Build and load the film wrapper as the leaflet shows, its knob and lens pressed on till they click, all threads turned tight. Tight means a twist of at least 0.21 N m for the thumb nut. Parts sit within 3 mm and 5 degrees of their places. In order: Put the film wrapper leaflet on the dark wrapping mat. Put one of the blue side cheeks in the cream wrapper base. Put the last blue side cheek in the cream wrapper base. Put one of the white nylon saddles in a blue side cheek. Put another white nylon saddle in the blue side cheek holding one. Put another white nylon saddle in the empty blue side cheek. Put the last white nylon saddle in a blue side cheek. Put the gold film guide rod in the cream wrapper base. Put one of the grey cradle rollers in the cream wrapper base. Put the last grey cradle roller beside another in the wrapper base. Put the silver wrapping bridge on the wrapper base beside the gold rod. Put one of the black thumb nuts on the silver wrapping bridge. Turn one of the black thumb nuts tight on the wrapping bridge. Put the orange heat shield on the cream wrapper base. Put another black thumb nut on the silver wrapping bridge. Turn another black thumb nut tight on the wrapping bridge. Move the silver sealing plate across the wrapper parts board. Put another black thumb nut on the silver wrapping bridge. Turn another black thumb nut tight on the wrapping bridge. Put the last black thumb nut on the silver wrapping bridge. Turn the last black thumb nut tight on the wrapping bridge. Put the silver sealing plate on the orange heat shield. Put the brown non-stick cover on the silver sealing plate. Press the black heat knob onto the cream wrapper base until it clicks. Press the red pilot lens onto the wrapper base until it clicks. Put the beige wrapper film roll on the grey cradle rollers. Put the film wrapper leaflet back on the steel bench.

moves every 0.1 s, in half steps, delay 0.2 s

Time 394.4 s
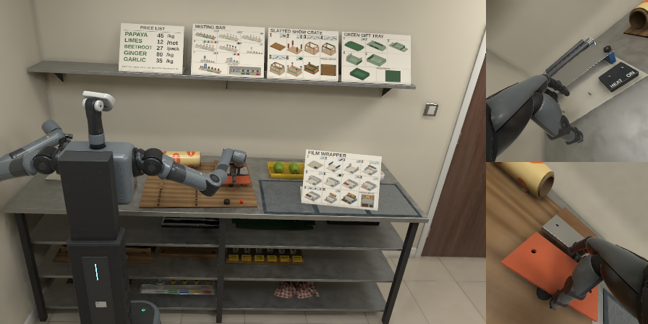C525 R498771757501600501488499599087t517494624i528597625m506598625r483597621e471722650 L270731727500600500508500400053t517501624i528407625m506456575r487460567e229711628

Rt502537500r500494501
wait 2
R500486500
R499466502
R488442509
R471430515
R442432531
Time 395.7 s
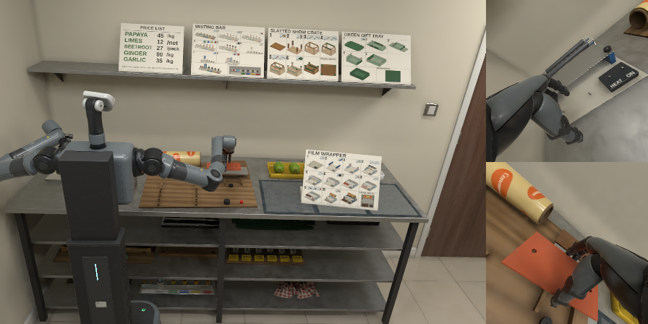C525 R480752766501600500489500599084t516496624i528597625m506597624r483598621e472719655 L270731728500600500508500400053t517501624i528407625m506456575r487460567e229711628

R389460473
R390462461500500500500
R394464445500502500500
R402466435
R411466429t504536500
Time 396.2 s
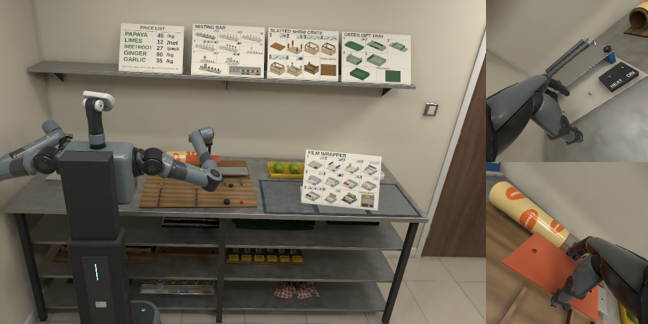C525 R449741763501600501490500600084t516496624i528597625m506597624r483598621e472719654 L270731728500600500508500400053t517501624i528407625m506456575r487460567e229711628

R419470427
R433476434
R446480445499500502500
R464486461
R478490477498500500500
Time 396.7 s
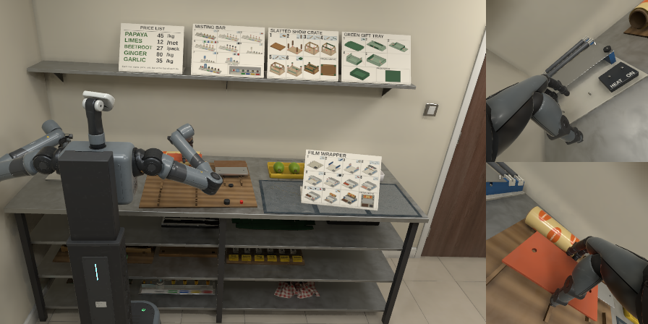C525 R425732745501600501491499600084t518497624i528597625m506597624r483597621e472720649 L270731728500600500508500400053t517501624i528407625m506456575r487460567e229711628

R489494488t501536500i499480501
hold
hold
hold
hold
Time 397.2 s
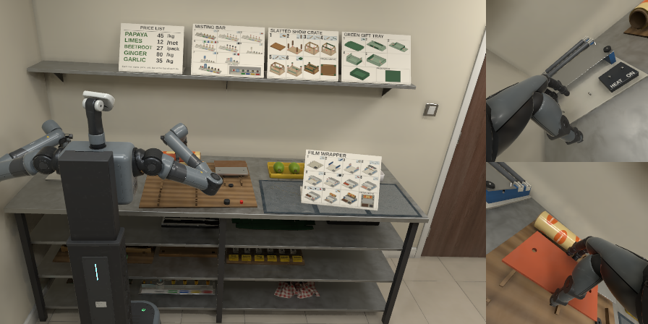C525 R420730739500600500491500600084t518497624i528597625m506598624r483597621e473720649 L270731728500600500508500400053t517501624i528407625m506456575r487460567e229711628

hold
Lt500503500i500496500m500499511
Lt500507499i501492499m500485533
Rt500535500i499480502 Lt500510499i501489499m500463546
Lt500509498i501491498m500442537
Lt500506499m500456518
Lm500470502
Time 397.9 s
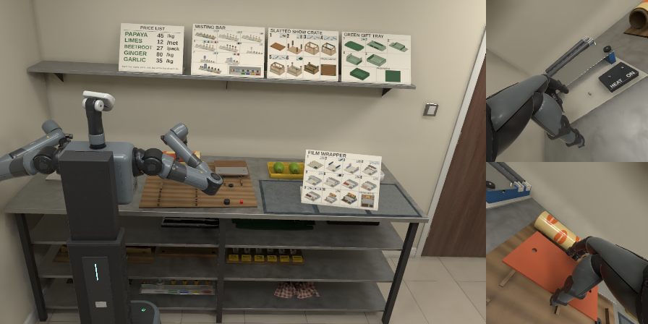C525 R420730739500600500491500600084t517497624i528597625m506598624r483597621e473720649 L270731728500600500508500400076t517509623i529397624m506435616r487460567e229711628

Lm500487499
Lm500493499
hold
L502502508t500495502i499505502m500507500
L505504521t500489502i499511502m500512500
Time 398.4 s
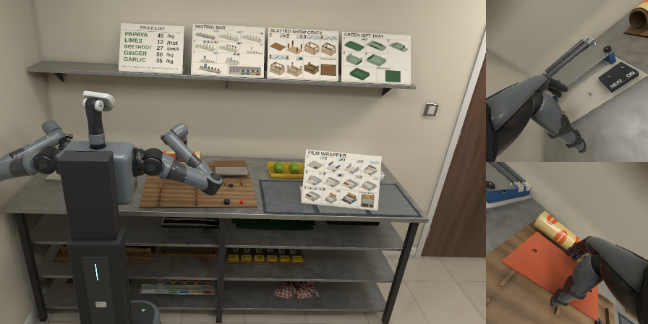C525 R420730739500600500491500600084t516497624i528597625m506598624r483598621e473720649 L270731728500600500508500400096t517513622i529394623m506393625r487460567e229711628

R500500500 L512508540500498500500i499512501m500512500
L519514561502496500500t500489501i499511500m500512500
L523518579502494500500t500489500i499509499m500512500
L525520589500494500500t500490500i499510500m500512500
L529522594500494500500t500491500i499511500m500512500
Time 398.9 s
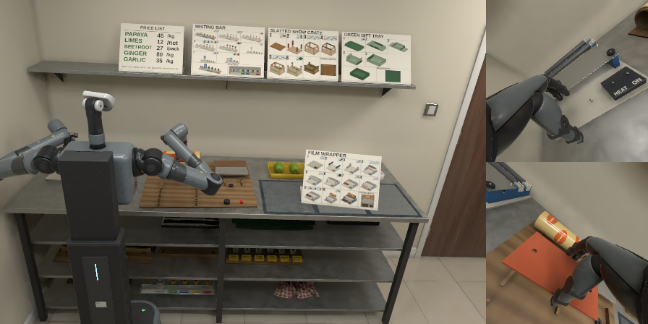C525 R420730739500600500491500600084t516497624i528597625m506598624r483598621e473720649 L273733738500600500510500401075t517500624i528408625m506409625r487460567e230711637

L530522598502494500500t500490500i499512500m500511500
L530522598t500491500i499506500m500505500
L529522596502496500500t500491500i500505500m500504500
L527520588502494500500t500499499m500503499r500500499
L525518576504494499500t501489498i499509499m500509498r500500497
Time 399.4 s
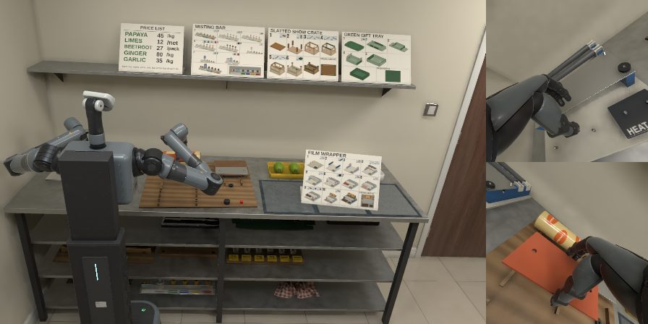C525 R420730739500600500491500600084t516497624i528597625m506598624r483598621e473720649 L281739764500600499515499401045t517485624i526423625m506424625r487460567e240716661

L518514559t500498500i500501500m500501500r500500499
L511508538502498501500t500491499i500505499m500503500r500500499
L507504521t499503500i500497500m500496501r500500502
Lt499503500
Lr500500501
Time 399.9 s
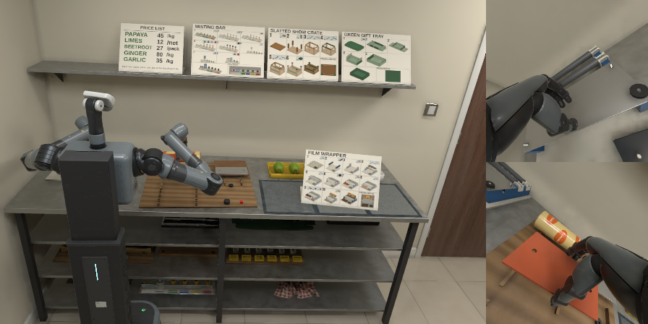C525 R420730739500600500491500600084t516497624i528597625m506598624r483598621e473720649 L287743780500600499519499402032t517477623i526428624m506429624r487460565e252716676

hold
hold
B496500500
B483500500
B469500499
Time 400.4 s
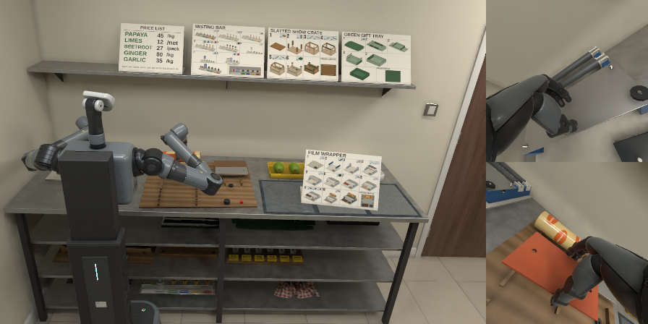C525 R420730739500600500491500600084t516497624i528597625m506598624r483598621e473720649 L287743781500600500519500402038t516481623i526426624m506426624r487460567e253716676

Rt503535500i499480501r500494501 L500492490502500500500 B463500499
B467500499
B479500499
B493500497
B501500492
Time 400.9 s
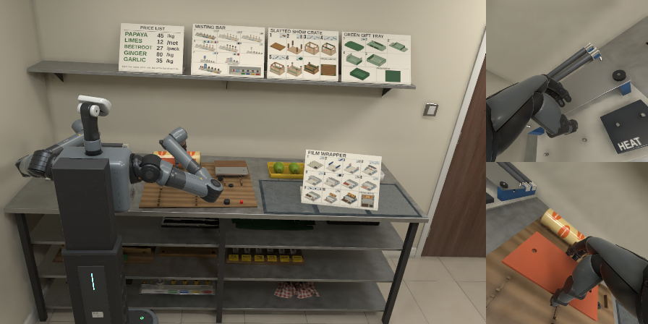C525 R421729721500600501491499600084t517496624i528597625m506597624r483597621e474720634 L288741764500600501519501402038t516481623i526426624m506426624r487460567e254716662

B502500483
B501500472
R503494489 L506490490 B500500462
R504496493500502500500 B499500455
B500500448
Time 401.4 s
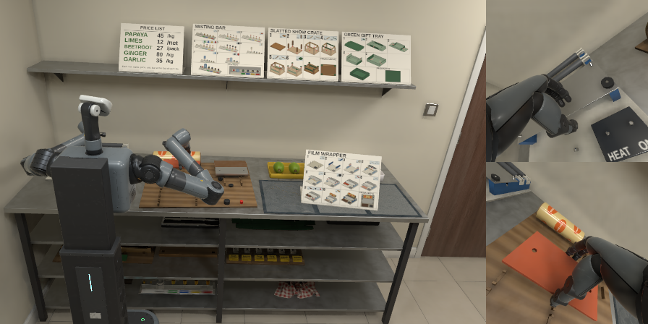C525 R428730719500600500497500600084t517497624i528597625m506598624r483597621e475720627 L299743769500600500513500401038t516481623i526426624m506426624r487460567e258716665

L501504504 B500500442
R500500500 B500500436
R503498496 B500500430
L503496496 B500500425
Rt501535500i499481501r500495501 B500500421
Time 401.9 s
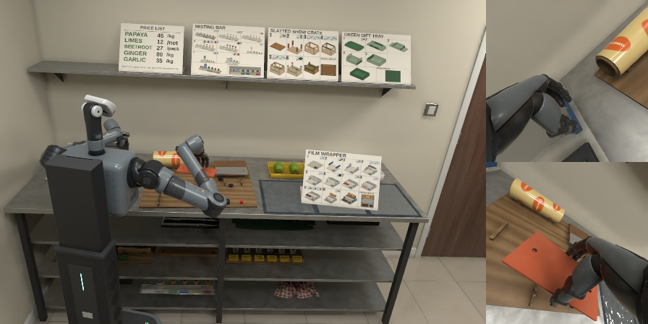C525 R453730700500600499520500598084t517497624i528597625m506598624r483597621e480720602 L337743777500600500491500400038t516481623i526426624m506426624r487460567e274716684

B500500419
L500500500 B500500418
B500500418
R499498496 B500500418
B500500419
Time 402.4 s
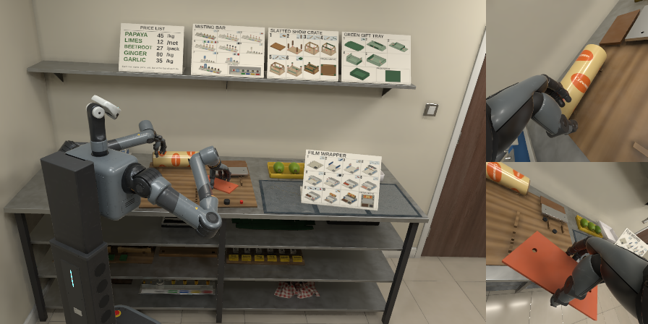C525 R480730667500600500548500588084t516497624i528597625m506598624r483598622e476720566 L393743775500600500462500407038t516481623i526426624m506426624r487460567e304716704

B500500421
B500500425
B500500430
R499498502 B500500436
L497500501 B500500443
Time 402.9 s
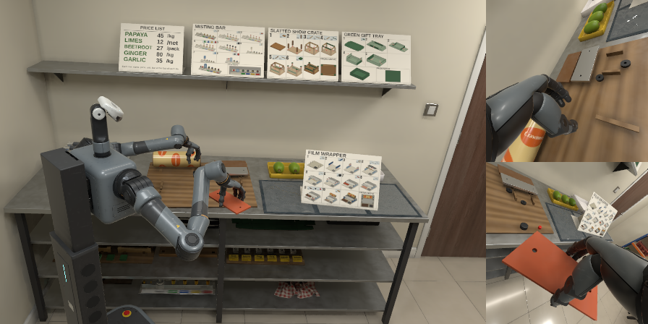C525 R496730627500600500571500570084t516497624i528597625m506598624r483598622e462720532 L443743756500600500437500422038t516481623i526426624m506426624r487460567e338716715

B500500450
B500500457
L497498501 B500500465
R498498501 B500500474
L498500501 B500500483
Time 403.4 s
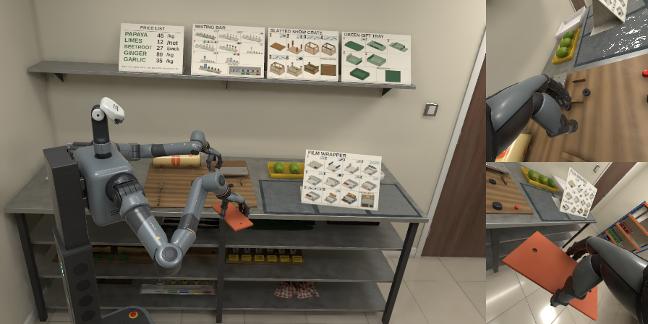C525 R499730600500600500584500555084t516497624i528597625m506598624r483598622e447720511 L473743736500600500423500436038t516481623i526426624m506426624r487460567e363716716

R499500504i499481501r499495500 L495500503 B500500492
Ri499481501r499495500
R500498502i499481501r499495500
Ri499481501r500494501 L500500502
Ri499481502m500489501r500494501
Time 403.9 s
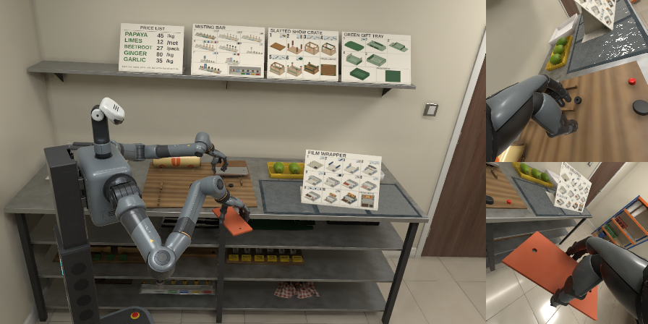C525 R499730594500600500586500551084t516497624i528597625m506598624r483598621e442720506 L478743731500600500420500440038t516481623i526426624m506426624r487460567e370716716

hold
hold
Rt502534500i499480501r500494501
Ri499480501r500494501
Ri499480501r499494501
Ri499481501r499495500
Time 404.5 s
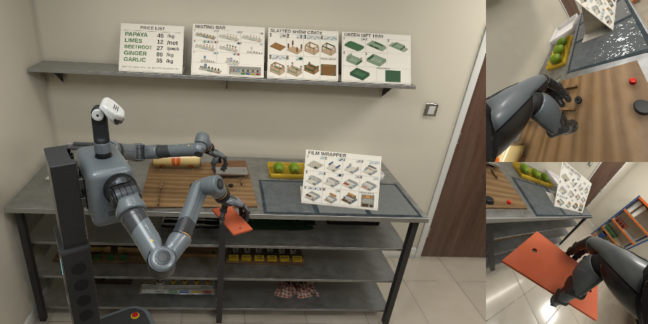C525 R499730594500600500586500551084t516497624i528597625m506598625r483598621e442720507 L478743732500600500420500439038t516481623i526426624m506426624r487460567e369716716

Ri499481501r499495500 L507504506
Ri499481502r499495500 L516512512
Ri499481502r499494501 L530524523
Ri499481501r500494501 L542534532500502500500
Ri499481501r499494501 L551542538
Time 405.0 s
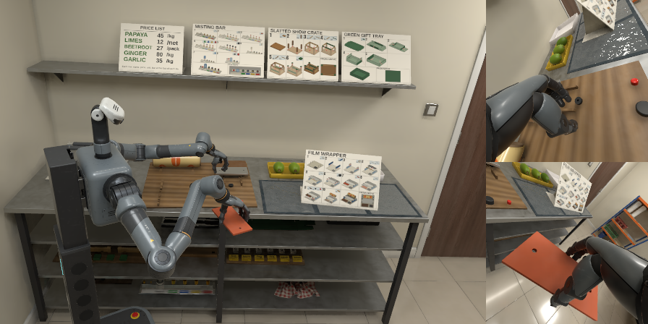C525 R499730594500600500586500551084t516496624i528597625m506597625r483597621e442720507 L480744733500600500420500439038t516481623i526426624m506426624r487460567e371716715

Ri499481501r499495501 L558546544
Ri499481501r499495501 L553548539
Ri499481501r499495501 L540546530500502498500
Ri499481502r499495500 L523538517
Ri499481502r499495500 L508528508
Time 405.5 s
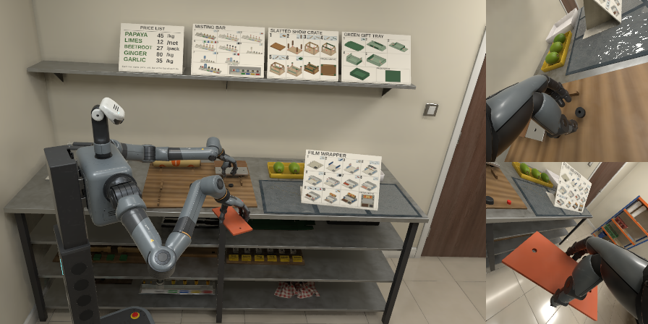C525 R499730594500600500586500551084t516496624i528597625m506597625r483598622e442720507 L493755743499600500420499440039t516481623i526426624m506426624r487460567e386714708

Ri499481502r499495500 L500518502
Ri499481501m499489500r499494501
Ri499481501m499489500r499494501
Ri499481501m499489500r499494501 L500500500
Rt503535500i500481501m499489500r499495501
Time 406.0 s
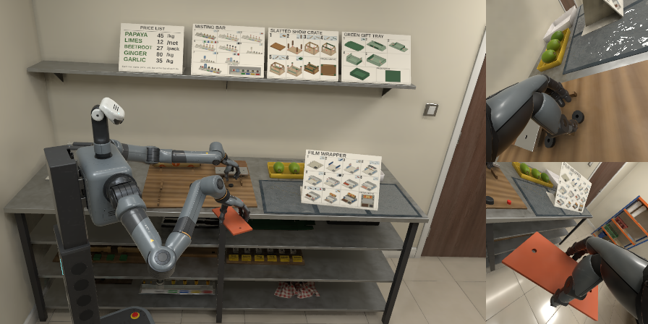C525 R499730594500600500586500551084t516496624i528597625m506597625r483598621e442720507 L496762745500600500419500441039t516481623i526426624m506426624r487460567e390714705

Ri500481501r499495501
Ri500481501m499489500r499495501
Ri500481502m499489500r499495500
Ri500481502m499489500r499496500
Ri500481502m499489500r499495500 L500510500
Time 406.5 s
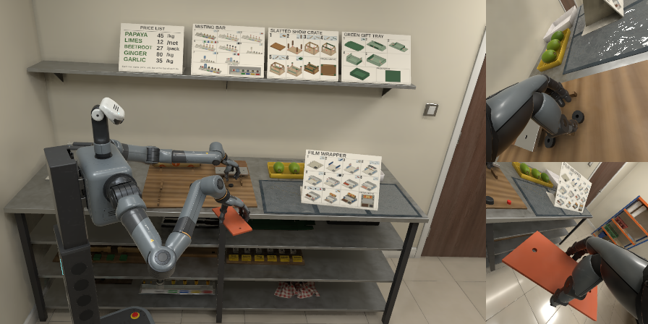C525 R499730594500600500586500551084t517497624i528597625m506597625r483598622e442720507 L497762745500600500419500441039t516481623i526426624m506426624r487460567e390715705

Rt501534500i500480501m499489500r499494501 L500524500502500500500
Ri500480501m499489500r499494501 L500536500
Ri500480501m499489500r499494501 L502542500
Ri500481501r499495501 L500538502500502498500
Ri500481502m499490500r499495500 L500530500
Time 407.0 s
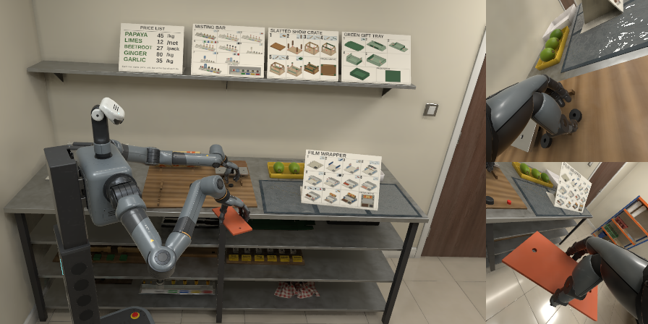C525 R499730594500600500586500551084t517496624i528597625m506597625r483597622e442720507 L497767745500600501419500441039t516481623i526426624m506426624r487460567e390716703

Ri500481502r499495500 L498516500
Ri500481502r499495500 L500506500
Ri500481501r499494501
Ri500481501r499494501
Ri500481501r499494501 Lt500498500m500501500
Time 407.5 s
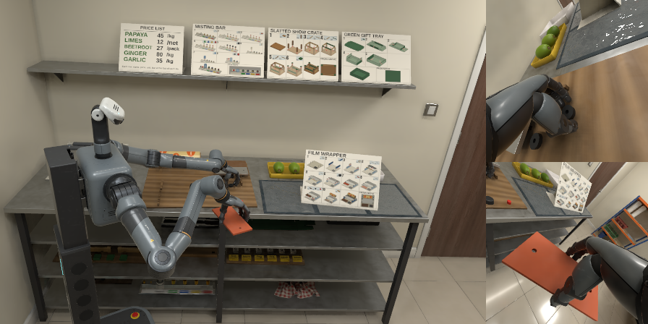C525 R499730594500600500586500551084t517496624i528597625m506597625r483597621e442720507 L497773745501600501419501442039t516481623i526426624m506426624r487460567e391718702

Ri500481501r499494501 Lt500494500i500504500m500505500
Ri500481501r499495501
Ri500481502r499495501 Li500504500m500505500
Ri500481502r499495501 Lt500496500i500504500m500505500
Ri500481502r499495500 Lt500496500i500504500m500505500
